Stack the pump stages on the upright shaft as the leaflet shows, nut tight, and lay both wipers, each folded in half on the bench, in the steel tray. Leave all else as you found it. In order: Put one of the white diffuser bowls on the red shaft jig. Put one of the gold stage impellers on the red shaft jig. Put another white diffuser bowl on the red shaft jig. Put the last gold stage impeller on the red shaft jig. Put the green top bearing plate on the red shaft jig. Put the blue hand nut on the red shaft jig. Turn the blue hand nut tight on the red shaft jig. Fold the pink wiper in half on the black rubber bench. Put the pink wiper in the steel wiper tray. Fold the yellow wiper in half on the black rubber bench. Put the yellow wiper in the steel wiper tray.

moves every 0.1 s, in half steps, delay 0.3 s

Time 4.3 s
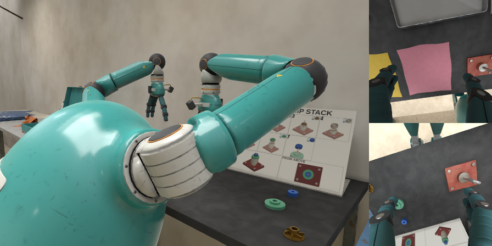C509 R520547450500600499444501583126t500425646i512574647m488574647e563499391 L470537537500600500556500417126t500575645i512426647m488426647e404513527

hold
R500492500e503508505 L500492500
R498476499501500498500e504514512 L498476499501500498500e498480499
R498460499e503508516 L498458499e495462496
R498448499e498494512 L499446497e499454497
R501446498e493486508 L499444497e504456499
R500452500501500498500e492482506 L498454499502500501500e501460498
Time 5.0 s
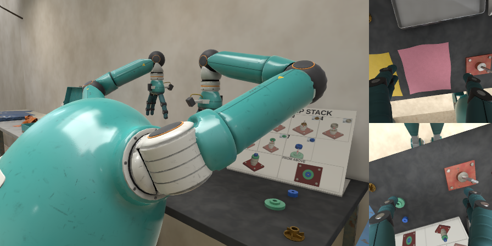C509 R520540450501600500444501583126t500425646i512574647m488574647e563500393 L470530537501600501556500417126t500575645i512426647m488426647e404509527

R500464500e491482501 L500464500e499464497
R500470500500500500500e491486501 L502470501500500500500e500466500
R502480501499500502500e490492497 L504480501e497462497
R503498503499500504500e494506500 L503498503499500502500e497476497
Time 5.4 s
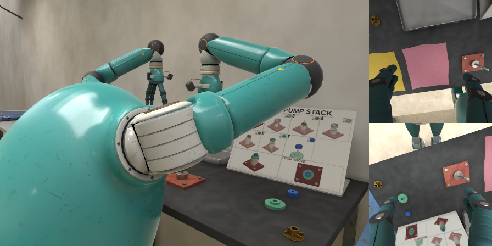C509 R520530450502600500444501583126t500425646i512574647m488574647e562497394 L469520537501600502556501417126t500575645i512426647m488426647e404500527

Re499514504 L503508503e502494501
L502508501497500501500e504504501
hold
hold
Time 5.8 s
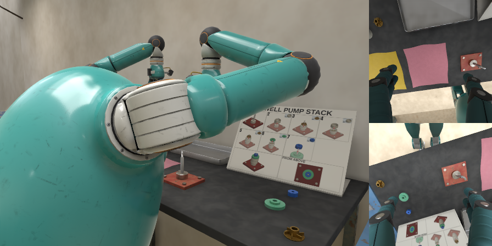C509 R520530450499600499444501583126t500425646i512574647m488574647e561498394 L470520537500600501555500417126t500575645i512426647m488426647e404495526

R514502469501490498500t500504500i500496500m500496500e514482463 L494520519502508501500t500496500i500504500m500504500
R533510439500478500500t500512500i500488500m500488500e529472423 L489548541502518501500t500488500i500512500m500512500
R546514418500470500500e534468395 L484568556500526500500t500488500i500512500m500512500
R549518407500466500500t500510499i500490499m500490499e532470376 L481576563500530500500t500490500i500511500m500511500
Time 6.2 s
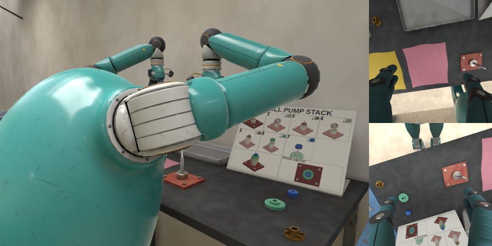C509 R521530448500600499442501581126t500426646i512573647m488573647e562497391 L470521539500600501554500416126t500574646i512427647m488427647e403495526

R551516401500464500500t500507499i500489499m500489499e523478373 L481580565500530500500t500493500i500511500m500511500
R551516401500464500500t500506500i500489500m500489500e519506378 L480580567502530501500t500494500i500511500m500511500
R553518402498464499500t500506500i500488500m500488500e513522384 L482578568503530499500t500495500i500511500m500511500
R553520402498464499500t500506500i500487500m500487500e502524383 L483582566501530498500t500494500i500511500m500511500
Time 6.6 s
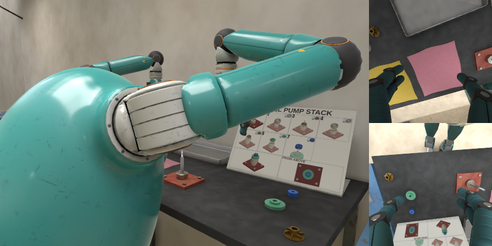C509 R533534426500600500422500562098t500441645i512556646m488556646e569491366 L466539553500600500532500405099t500559646i512444647m488444647e399496525

R553518402498464499500t500507500i500488500m500488500e491520379 L483582566500530500500t500493500i500504500m500504500
R553516402498464499500t500508500i500488500m500488500e477512377 L481574563502530501500t500492500i500504500m500504500
R553518402498462499500t500509500i500488500m500488500 L485564552502526501500t500491500i500504500m500504500
R551518401500462500500t500509500i500488500m500488500 L489546539502518501500t500500499i500503500m500503500
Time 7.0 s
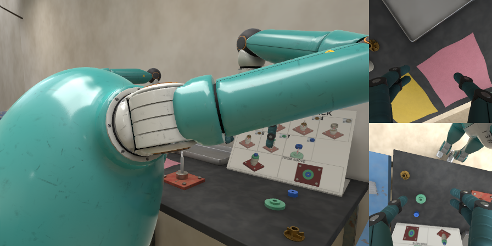C509 R543537407500600500409500542079t500447645i512543646m488543646e570495340 L463555566500600500513499401082t500553646i512454647m488454647e400500526

R552518399498464499500t500509500i500495500m500495500 L495524522t500488499i500512499m500512499
R554518400499464497500t500509500i500495500m500495500 Lt500498500i500501500m500501500
R554518400499462497500t500512500 Lt500497500
R553518402499462497500t500504500i500499500m500499500
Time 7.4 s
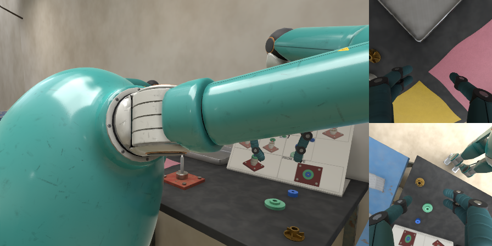C509 R556542383500600500401500513055t500459646i512531647m488531647e560496313 L460565575500600500500500400065t500543645i512461647m488461647e402505528

R553518402498462499500t500508499i500492499m500492499 L500500500500502500500
R551516403498464499500t500503500i500499500m500499500
R543514419501470498500t500508499i500495499m500495499
R531510443501478498500t500517496i500490497m500490497
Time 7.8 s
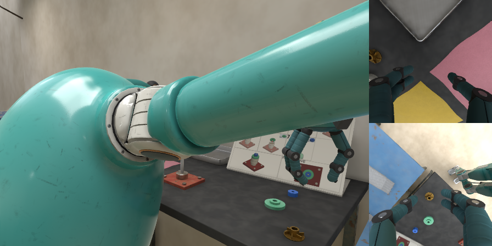C509 R566545365500600500401500489044t500466645i512528646m488528646e541490295 L460565575500600500499500400068t500543646i512458647m488458647e402505528

R516506470498486499500t500501500i500502500m500502500
Ri500505501m500505501
hold
hold
